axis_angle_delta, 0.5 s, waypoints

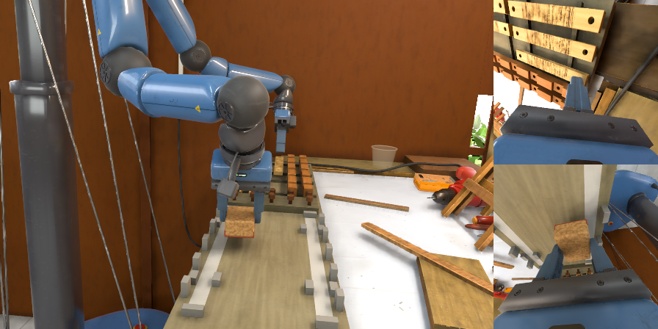R 332 -426 90, 7 41 -91, -99 15 0, 50. L 537 207 76, -10 -44 -89, 20 87 -45, 0. Base. Camera 241 -1128 349, 13 96 -24, 99 -13 4

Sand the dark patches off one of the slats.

right position: 4.3 13.5 1.8; rotation: 0.01 -0.28 -0.96 0.9; gripper: 4.0
left position: 0.0 0.1 -0.3; rotation: 0.24 -0.90 0.35 0.1
base: 0.0 0.0 0.0
